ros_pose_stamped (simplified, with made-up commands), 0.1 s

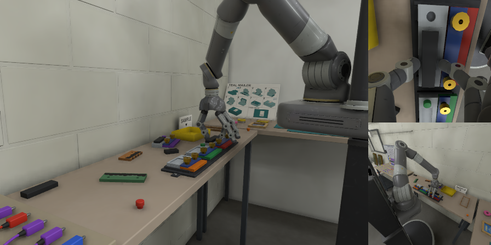R 460 70 850, -2 -8 -100, -98 -21 3, 32, tips 0 -29 176, 30 101 173, 0 26 178, -30 102 173. Base. Camera -129 963 1085, 64 -75 -17, -76 -65 1
pose: {position: {x: 0.4597, y: 0.0699, z: 0.8497}, orientation: {x: 0.778, y: -0.628, z: 0.018, w: 0.036}}
gripper: {position: 0.0320}
thumb: {thumb_x: 0.0000, thumb_y: -0.0292, thumb_z: 0.1760}
index: {index_x: 0.0303, index_y: 0.1008, index_z: 0.1729}
middle: {middle_x: 0.0000, middle_y: 0.0261, middle_z: 0.1783}
ring: {ring_x: -0.0303, ring_y: 0.1020, ring_z: 0.1730}
base: {forward: 0.0000, left: 0.0000, turn_left: 0.000}

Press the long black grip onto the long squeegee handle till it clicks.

pose: {position: {x: 0.4597, y: 0.0700, z: 0.8506}, orientation: {x: 0.778, y: -0.627, z: 0.018, w: 0.036}}
gripper: {position: 0.0342}
thumb: {thumb_x: 0.0000, thumb_y: -0.0300, thumb_z: 0.1760}
index: {index_x: 0.0303, index_y: 0.1107, index_z: 0.1672}
middle: {middle_x: 0.0000, middle_y: 0.0277, middle_z: 0.1783}
ring: {ring_x: -0.0303, ring_y: 0.1119, ring_z: 0.1673}
